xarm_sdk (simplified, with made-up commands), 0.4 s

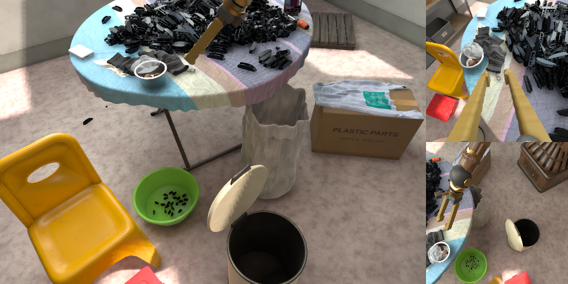R 1254 326 734, 60 16 -79, 25 -97 0, 46. Camera 598 956 1265, 47 -49 -73, -76 -65 -5
arm.set_servo_cartesian([1253.8, 325.5, 733.6, 179.9, -38.0, 14.8])
arm.set_gripper_position(281)

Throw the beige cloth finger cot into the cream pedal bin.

arm.set_servo_cartesian([1275.2, 330.2, 693.1, 179.9, -38.1, 14.8])
